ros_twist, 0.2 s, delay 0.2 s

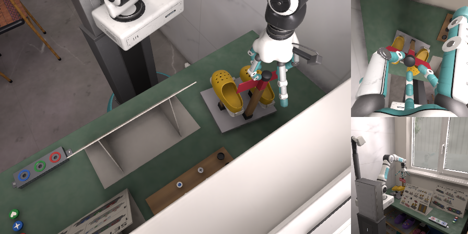R 651 74 305, 7 9 -99, -78 -62 -11, 44, tips 0 -30 147, 110 -36 132, 17 24 146, -17 24 146, -111 -36 131. Camera 800 -388 867, -36 28 -89, 68 73 -5

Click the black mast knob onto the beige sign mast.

twist: {linear: {x: -0.178, y: -0.023, z: 0.098}, angular: {x: -0.07, y: -0.53, z: -0.04}}
gripper: {position: 0.044}
thumb: {thumb_x: 0.000, thumb_y: 0.000, thumb_z: 0.000}
index: {index_x: 0.001, index_y: 0.000, index_z: 0.005}
middle: {middle_x: 0.000, middle_y: 0.000, middle_z: 0.000}
ring: {ring_x: 0.000, ring_y: 0.000, ring_z: 0.000}
little: {little_x: 0.002, little_y: -0.002, little_z: -0.002}
